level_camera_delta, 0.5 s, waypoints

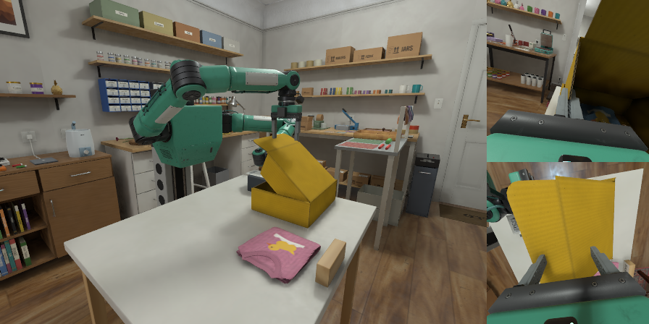R 166 126 906, 0 100 -1, 80 0 -60, 86. L 252 262 1005, 81 0 -58, -58 -4 -81, 2. Base. Camera 401, 0 25 97, 100 0 0

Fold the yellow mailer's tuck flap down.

R495528504500500500501 L501499499501500501498 B500500500
